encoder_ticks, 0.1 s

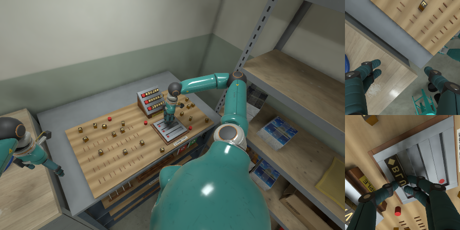R joints 75 94 -73 119 -85 67 78, 396 -347 900, 4 9 -100, -80 60 2, 13, tips 0 -16 145, 12 18 147, -12 10 144. L joints 106 64 -79 88 -77 91 -113, 526 220 1032, 0 0 -100, -94 -33 0, 93, tips 0 56 145, 12 -54 147, -12 -54 147. Torso joints 464. Base. Camera 82 196 1657, 30 -59 -75, -80 -58 14
2904,3122,1215,3396,1081,2815,2940,13,0,-16,145,12,18,147,-12,10,144,3251,2773,1145,3051,1177,3080,757,93,0,56,145,12,-54,147,-12,-54,147,464,0,0,2048

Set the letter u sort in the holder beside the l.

2904,3122,1214,3396,1081,2816,2941,18,0,-19,145,12,21,147,-12,15,144,3251,2773,1145,3051,1177,3080,757,93,0,56,145,12,-55,147,-12,-55,147,464,0,0,2048
